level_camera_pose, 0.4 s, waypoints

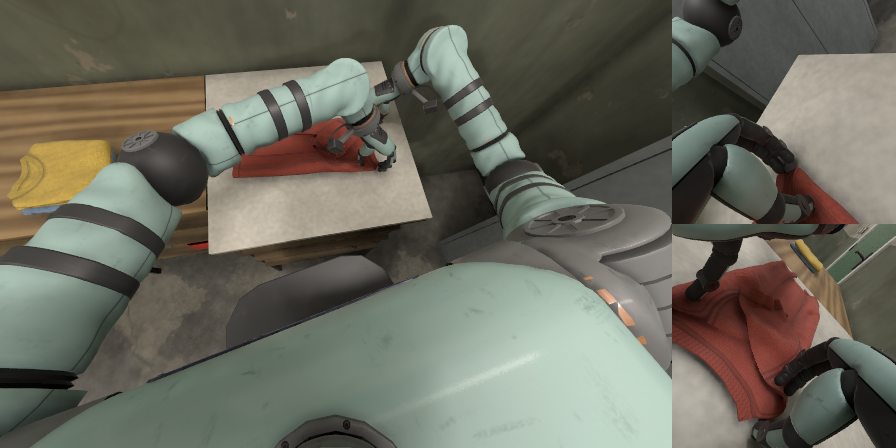R 104 462 418, -8 100 0, -100 -8 -6, 37, tips 13 15 104, 18 64 105, 3 65 106. L 112 461 296, -8 100 1, -99 -8 14, 33, tips 13 -17 104, 18 -62 105, 3 -62 105. Base. Head -20 63. Camera 478, 6 95 30, 100 -6 0
R526615355492600500400492494037t500500500i500500500m500500500 L528615324492600501401492514033t500500500i500500500m500500500 B500500500 E500500

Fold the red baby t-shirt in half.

R526616354493600500400493494037m500500499 L528616324493600501401493513033t500501500
